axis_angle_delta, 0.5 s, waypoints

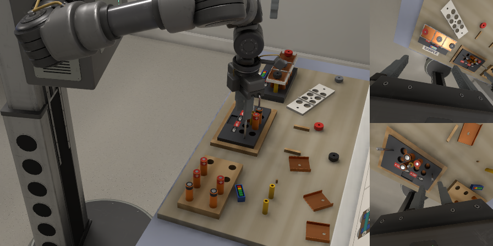R 490 -69 132, 0 0 -100, 54 -84 0, 32. L 547 271 276, 0 0 -100, 0 -100 0, 110. Base. Camera 526 -1225 949, -13 79 -60, 99 16 -1

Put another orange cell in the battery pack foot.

right position: -8.6 -15.3 -1.3; rotation: -0.28 0.96 -0.05 0.4
left position: 0.0 0.0 0.0
base: 0.0 0.0 0.0
